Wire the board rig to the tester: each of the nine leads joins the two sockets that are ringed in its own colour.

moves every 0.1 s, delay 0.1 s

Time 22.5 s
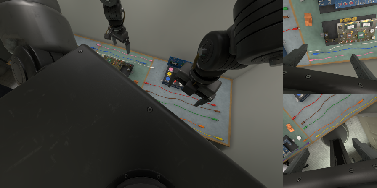C567 R540594288500600500575500434110e592498266 L468626382500600500425500566110e430510365 E541567

hold
E490497
E466490
E433480
E399471
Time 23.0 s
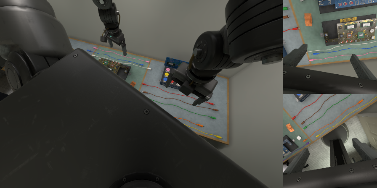C565 R533594291500600500582500442110e588499276 L452627377500600500418500557110e416510356 E535565

E376464
E367462
E375464
E398470
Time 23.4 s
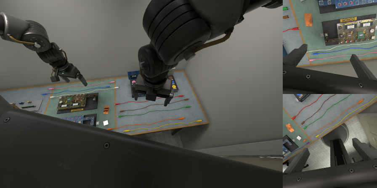C557 R500597298500600500600500492110e555501312 L386629331500600500400500508110e366513295 E505557

E434481
hold
hold
hold
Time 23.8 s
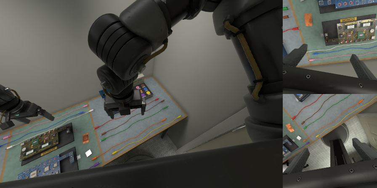C553 R485598296500600500599500514110e535503321 L367631302500600500401500486110e355514262 E492553

hold
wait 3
B500500502
B500500507
B500500514
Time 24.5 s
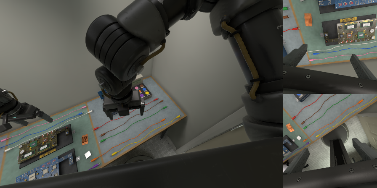C553 R485598296500600500599500515110e534503322 L367631301500600500401500485110e354514261 E491553

B500500521
L499500499 B500500527
B500500533
L499500499 B500500539
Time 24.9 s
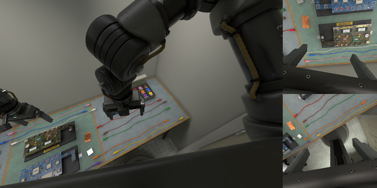C553 R485598296500600500599500515110e533503322 L367631301500600500401500485110e354514260 E491553

L500500499 B500500544
B500500550
L500500499 B500500555
B500500560
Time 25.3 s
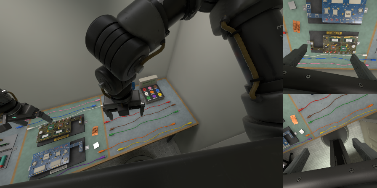C553 R485598296500600500599500515110e532503322 L367631301500600500401500485110e353514258 E491553

R499500499 B500500563
L500499499 B500500569
B500500572
B500500576
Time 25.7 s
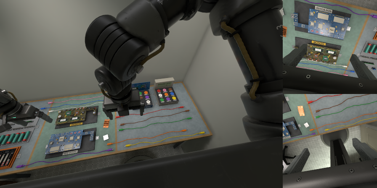C553 R484598295500600500599500515110e532503322 L366631301500600500401500485110e353514257 E491553

R500499499 L500500499 B500500578
B500500582
B500500584
B500500585
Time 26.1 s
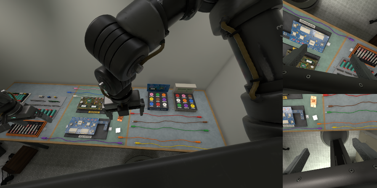C553 R484598295500600500599500515110e532503322 L366631301500600500401500485110e353514257 E491553

B500500587
B500500588
B500500588
B500500589
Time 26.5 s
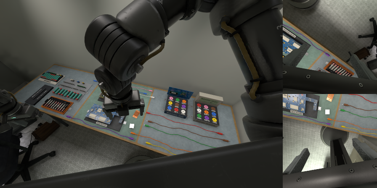C553 R484598295500600500599500515110e531503322 L366631301500600500401500485110e353514256 E491553

B500500587
B500500587
B500500585
B500500584
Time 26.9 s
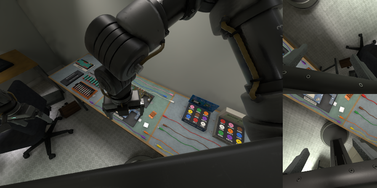C553 R484598295500600500599500515110e531503322 L367631301500600500401500485110e353514256 E491553

B500500581
B500500578
B500500575
B500500570
